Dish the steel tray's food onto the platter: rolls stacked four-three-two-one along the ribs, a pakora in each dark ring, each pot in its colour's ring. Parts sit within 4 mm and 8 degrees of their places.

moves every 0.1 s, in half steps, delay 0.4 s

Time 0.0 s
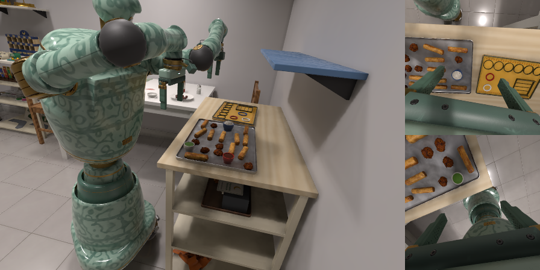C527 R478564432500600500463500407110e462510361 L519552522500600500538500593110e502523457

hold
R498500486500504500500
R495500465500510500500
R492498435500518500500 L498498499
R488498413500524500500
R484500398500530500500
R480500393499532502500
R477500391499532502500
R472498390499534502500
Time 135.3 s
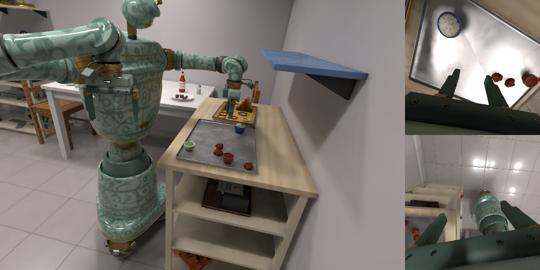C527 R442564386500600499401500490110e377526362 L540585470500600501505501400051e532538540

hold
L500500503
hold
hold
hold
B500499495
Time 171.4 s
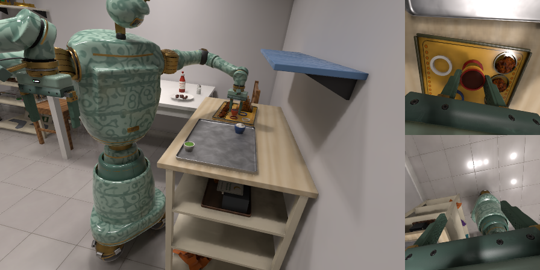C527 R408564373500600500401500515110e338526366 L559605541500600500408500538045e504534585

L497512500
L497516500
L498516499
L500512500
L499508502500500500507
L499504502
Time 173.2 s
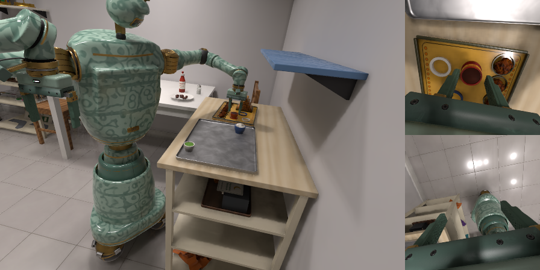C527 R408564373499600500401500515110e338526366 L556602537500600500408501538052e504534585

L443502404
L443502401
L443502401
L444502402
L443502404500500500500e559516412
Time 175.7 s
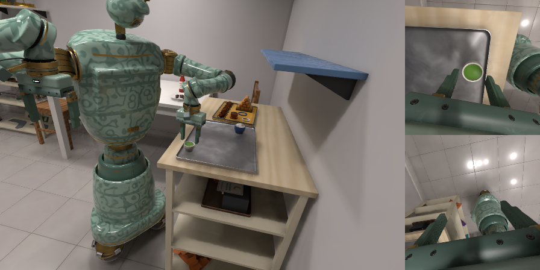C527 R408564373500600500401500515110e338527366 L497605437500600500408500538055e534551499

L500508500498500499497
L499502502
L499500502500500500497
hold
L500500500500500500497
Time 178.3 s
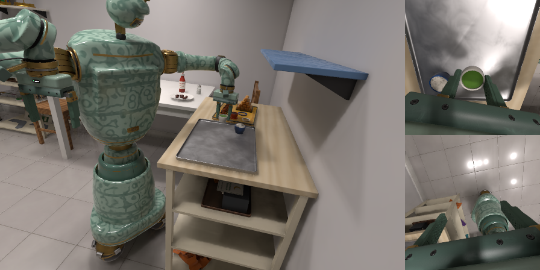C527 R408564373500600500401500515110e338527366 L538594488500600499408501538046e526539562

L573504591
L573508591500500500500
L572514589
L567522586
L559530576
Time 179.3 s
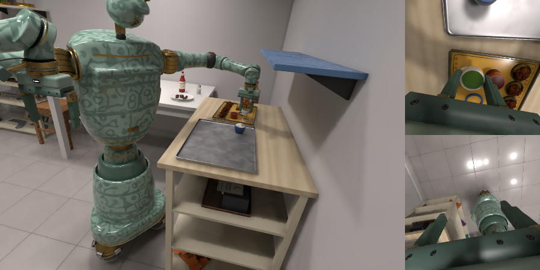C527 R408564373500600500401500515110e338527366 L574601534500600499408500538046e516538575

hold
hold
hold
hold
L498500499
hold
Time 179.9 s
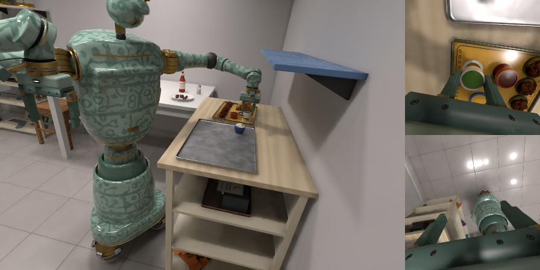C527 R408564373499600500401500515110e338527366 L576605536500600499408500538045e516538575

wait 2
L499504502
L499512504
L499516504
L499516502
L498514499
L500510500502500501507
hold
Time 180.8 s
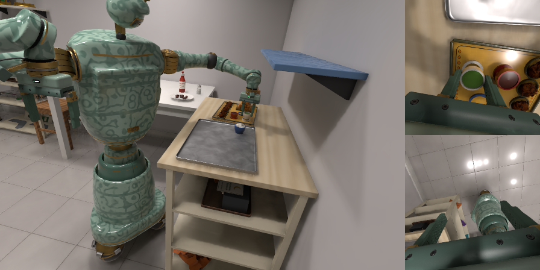C527 R408564373499600500401500515110e338527366 L576607536500600500408500538045e516538575

L499500502500500500500
hold
hold
L500500500
hold
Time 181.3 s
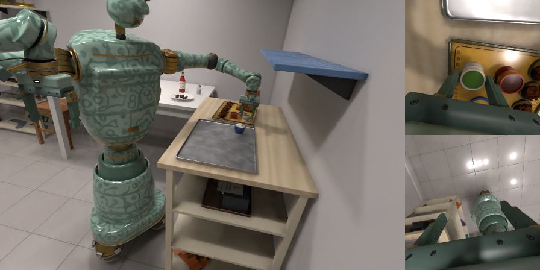C527 R408564373499600500401500515110e338527366 L576609536500600500408500538052e517539574

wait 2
L498478499
L496456492500500500514
L489434470
L481428447
L472444422
L465468404
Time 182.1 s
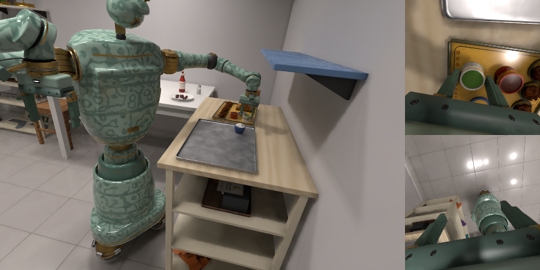C527 R408564373499600500401500515110e339527366 L576605536500600500408500538064e516538574

L462490395
L462504395500500500500
L462512395e537504450
L463516400
L470514420
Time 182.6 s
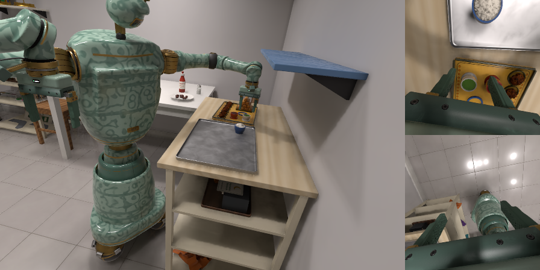C527 R408564373499600500401500515110e339527366 L569594518500600500408500538066e521538569

L480518449
L488510475
hold
hold
hold
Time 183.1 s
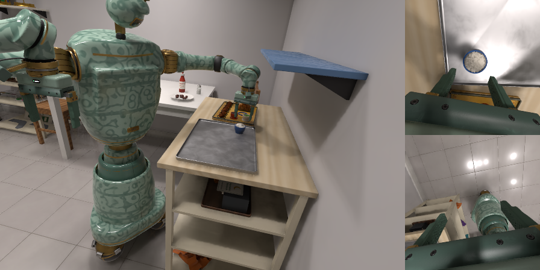C527 R408564373499600500401500515110e338526366 L560598493500600500408500538066e529540557

hold
hold
hold
L500498503
hold
hold
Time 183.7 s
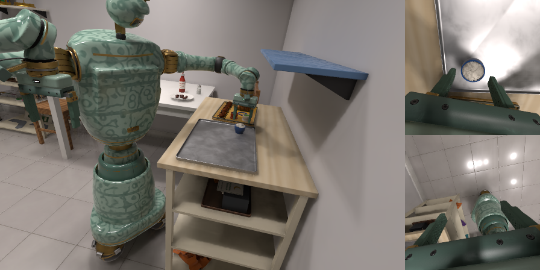C527 R408564373500600500401500515110e338526366 L560598492500600500408500538066e529540557

L500500500
hold
L499506502
L498516503
L497528505
L498536503
L499538502
L498540499
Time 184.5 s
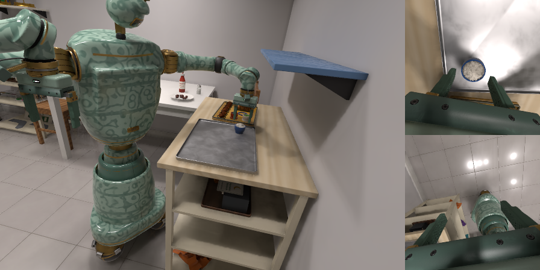C527 R408564373500600500401500515110e338526366 L560599492500600500408500538066e529541557

L498532499500500500497
L500516500
L500504503500500500497
L499500502
L499500502500500500497
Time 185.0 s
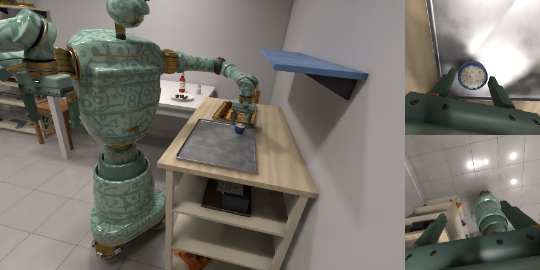C527 R408564373499600500401500515110e338526366 L560609492500600500408500538064e529543557

hold
L500498500500500500497
hold
hold
L500484503
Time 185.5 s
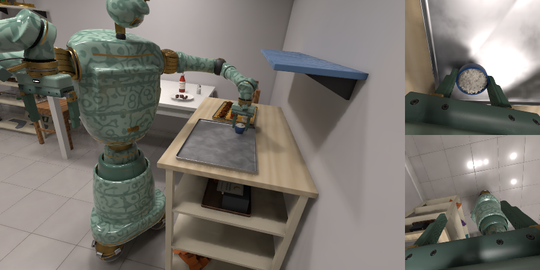C527 R408564373500600500401500515110e338526366 L560610493500600500408500538058e529543557

L501466506
L504444522
L508432540
L514436566
L519450587
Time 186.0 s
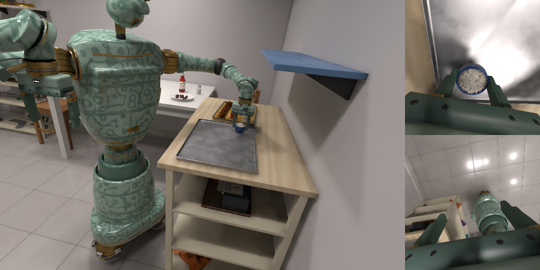C527 R408564373499600500401500515110e338526366 L560606493500600500408500538057e529543557

L522468601
L522484604
L522494604
L524500605
L523502607
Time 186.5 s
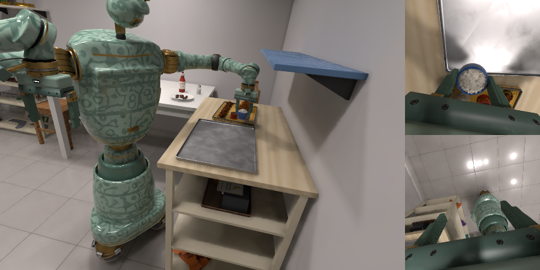C527 R408564373500600500401500515110e338526366 L565593514500600500408500538057e521538569

L523504607
L524508605e469500527
L524516602e476506520
L520528593
L518536579
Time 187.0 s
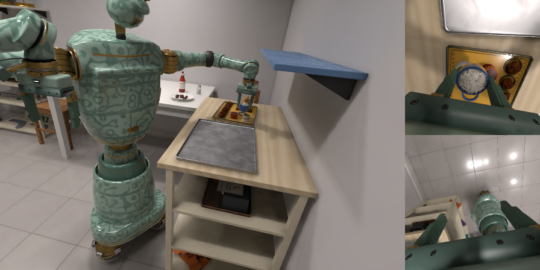C527 R408564373500600500401500515110e338526366 L571594541500600500408500538057e511536579

L510538551
L506532526
L501520508
hold
hold
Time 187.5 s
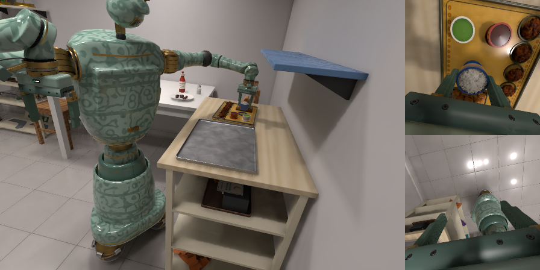C527 R408564373500600500401500515110e338526366 L575601560500600500408500538057e508537582

hold
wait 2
L497506500
L497512500
L497514500
L497514500
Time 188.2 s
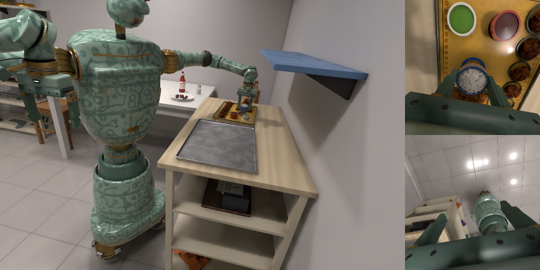C527 R408564373499600500401500515110e338526366 L576604561500600500408500538057e508537582

L498512499498500499500
L500508500498500499507
L500504500
hold
hold
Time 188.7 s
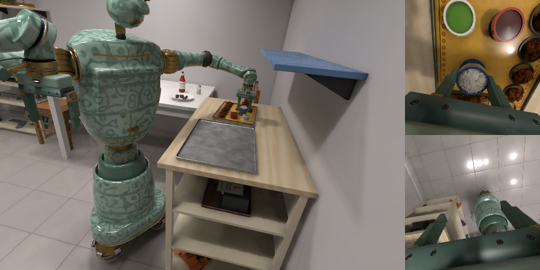C527 R408564373499600500401500515110e338526366 L575608561500600500408500538057e508537582

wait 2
L499478502
L497456500
L491426496
L479408492500500500540
L457406484500500500540e468488521
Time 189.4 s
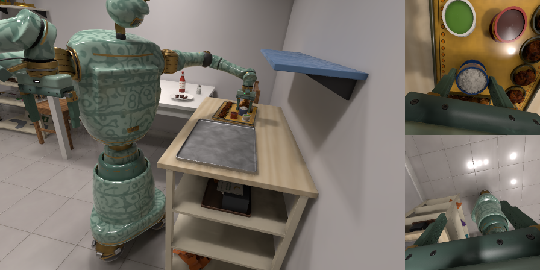C527 R408564373499600500401500515110e338526366 L575608561500600500408500538064e508537582

L436414477502500501540e460490526
L421428469502500501517e454490527
L412436465499500502500e453488525
L409442466
L413444468
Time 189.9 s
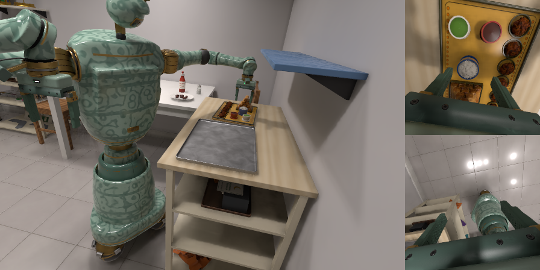C527 R408564373499600500401499515110e339527366 L569588559501600500408501538105e501534587

L428456474
L451470480
L475484490
hold
L497500500
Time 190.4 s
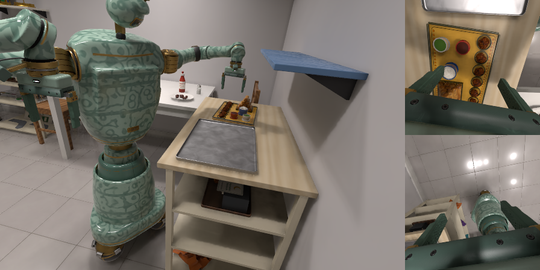C527 R408564373499600500401499515110e338526366 L547572550501600500408501538110e489530593

hold
hold
hold
hold
hold
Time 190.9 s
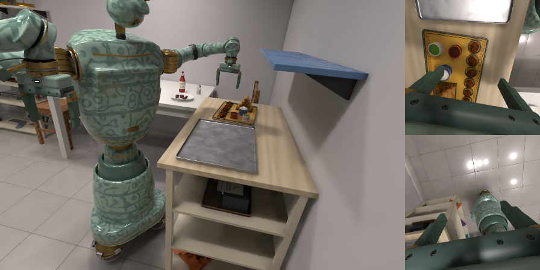C527 R408564373499600500401500515110e338526366 L542569549500600500408500538110e488530593

hold
hold
hold
hold
hold
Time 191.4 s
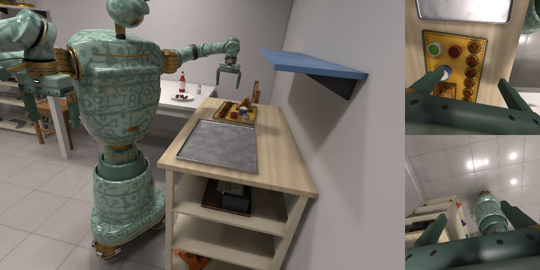C527 R408564373500600500401500515110e338526366 L542569549500600500408500538110e488530593

hold
hold
hold
hold
hold
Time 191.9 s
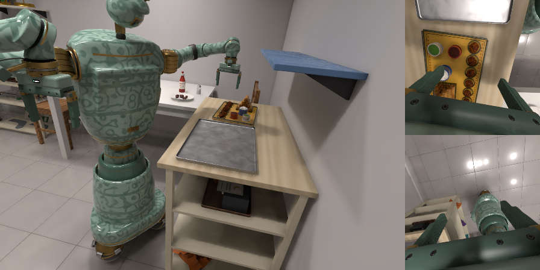C527 R408564373500600500401500515110e338526366 L542569549500600500408500538110e488530593

done
